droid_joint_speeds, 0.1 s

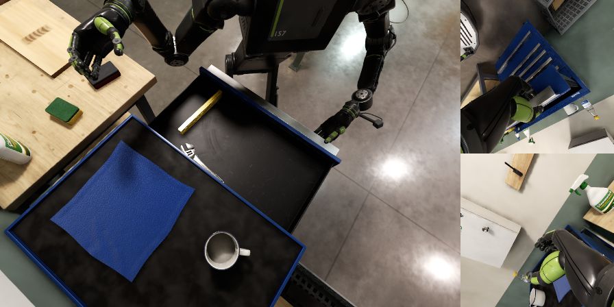R joints -17 27 88 142 72 -68 95, 265 -497 390, 94 30 13, 32 -94 -13, 60, tips 15 10 124, 21 84 126, 4 84 125, -12 85 122, -27 87 110. L joints -17 45 -17 120 89 -26 121, 383 124 62, 55 -77 32, -19 26 95, 3, tips 14 -40 123, 18 -59 125, 4 -55 124, -13 -64 123, -29 -67 109. Torso joints 463. Camera 625 -306 748, -33 11 -94, 14 99 7

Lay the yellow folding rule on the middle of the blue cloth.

[-0.21, -0.11, -0.01, -0.28, 0.76, -0.05, -1.25, 0.38, 0.000, 0.000, 0.000, 0.000, 0.000, 0.000, 0.000, 0.000, 0.000, 0.000, 0.000, 0.000, 0.000, 0.000, 0.000, 0.00, 0.00, 0.00, 0.00, 0.00, 0.00, 0.00, 1.00, 0.000, 0.000, 0.000, 0.000, 0.000, 0.000, 0.000, 0.000, 0.000, 0.000, 0.000, 0.000, 0.000, 0.000, 0.000, 0.000]
